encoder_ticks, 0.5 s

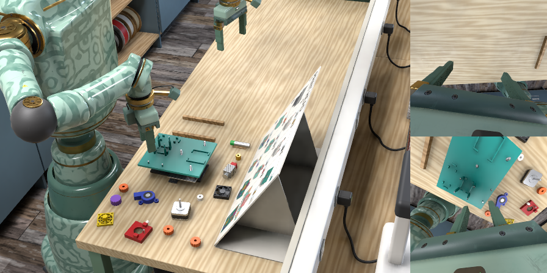R joints 93 52 -97 128 113 -100 63, 371 -197 119, 1 1 -100, 69 -72 0, 44. L joints 95 65 -92 113 121 -105 65, 432 317 151, 1 0 -100, -29 -96 0, 110. Torso joints 357. Base. Camera 973 -1252 1055, -31 73 -61, 94 34 -6
3110,2637,940,3500,3335,911,2767,44,3131,2786,997,3334,3429,850,2782,110,357,0,0,2048

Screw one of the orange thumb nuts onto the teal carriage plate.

3031,2713,968,3542,3280,905,2348,41,3131,2786,997,3334,3429,849,2782,110,357,0,0,2048
